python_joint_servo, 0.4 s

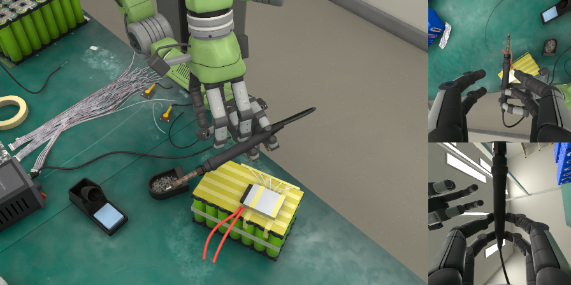R joints -39 2 31 70 42 31 133, 632 136 325, 84 24 48, 35 42 -84, 12, tips 19 -14 145, 18 15 145, -18 12 144, -18 -12 144. L joints -17 50 67 10 49 -148 95, 657 73 381, 28 11 -95, -87 -38 -30, 49, tips 19 33 147, 18 -32 146, -18 -32 146, -18 32 146. Torso joints 638. Camera 1083 75 879, -62 -2 -78, -3 100 0
right.servo_j([-0.677, 0.039, 0.538, 1.216, 0.727, 0.535, 2.314])
right.gripper.move(0.012)
right.move_thumb(0.019, -0.014, 0.145)
right.move_index(0.018, 0.015, 0.145)
right.move_middle(-0.018, 0.012, 0.144)
right.move_ring(-0.018, -0.012, 0.144)
left.servo_j([-0.292, 0.870, 1.177, 0.181, 0.854, -2.590, 1.658])
left.gripper.move(0.049)
left.move_thumb(0.019, 0.033, 0.147)
left.move_index(0.018, -0.032, 0.146)
left.move_middle(-0.018, -0.032, 0.146)
left.move_ring(-0.018, 0.032, 0.146)
torso.move(0.638)

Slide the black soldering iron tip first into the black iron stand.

right.servo_j([-0.648, -0.036, 0.655, 1.160, 1.041, 0.692, 2.025])
right.gripper.move(0.001)
right.move_thumb(0.019, 0.007, 0.135)
right.move_index(0.018, -0.017, 0.127)
right.move_middle(-0.018, -0.016, 0.129)
right.move_ring(-0.018, 0.015, 0.129)
left.servo_j([-0.301, 0.897, 1.139, 0.200, 0.833, -2.564, 1.642])
left.move_thumb(0.019, 0.032, 0.146)
left.move_index(0.018, -0.033, 0.146)
left.move_middle(-0.018, -0.033, 0.146)
left.move_ring(-0.018, 0.033, 0.146)
